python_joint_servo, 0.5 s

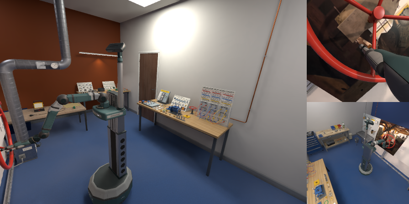R joints 10 81 75 -44 -2, 776 -116 927, 51 -12 -85, 85 -12 52, 23, tips 55 104 74, 26 143 97, 10 142 113. Torso joints 855. Base. Camera 640 1308 1711, -70 -66 -28, -70 71 5
arm.servo_j([0.182, 1.412, 1.306, -0.769, -0.040])
arm.gripper.move(0.023)
arm.move_thumb(0.055, 0.104, 0.074)
arm.move_index(0.026, 0.143, 0.097)
arm.move_middle(0.010, 0.142, 0.113)
torso.move(0.855)
base.move(0.000, 0.000, 0.000)

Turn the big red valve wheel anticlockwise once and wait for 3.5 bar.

arm.servo_j([0.283, 1.149, 1.468, -0.660, 0.000])
arm.gripper.move(0.025)
arm.move_middle(-0.011, 0.146, 0.108)
base.move(0.000, 0.000, -0.001)
